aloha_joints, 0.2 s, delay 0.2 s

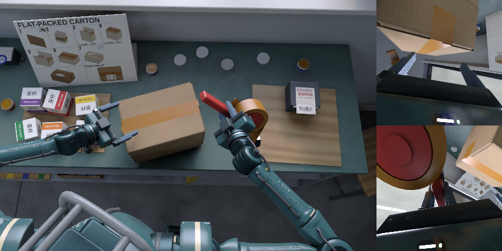R joints 78 92 -79 136 43 -39 13, 472 -303 350, 87 21 -45, -46 67 -59, 22. L joints 75 49 -92 124 34 -33 41, 466 27 250, 54 -68 -50, 81 58 9, 110. Torso joints 491. Base. Camera 123 -194 1265, 30 0 -95, 2 -100 0
[1.313, 0.864, -1.612, 2.159, 0.600, -0.571, 0.721, 1.00, 1.353, 1.604, -1.372, 2.366, 0.755, -0.675, 0.224, 0.20, 0.491, 0.000, 0.000, 0.000]

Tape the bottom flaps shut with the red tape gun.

[0.755, 0.911, -1.355, 2.390, -0.181, -0.723, 1.102, 1.00, 1.290, 1.650, -1.344, 2.153, 1.281, -0.751, -0.390, 0.01, 0.491, 0.000, 0.000, 0.000]
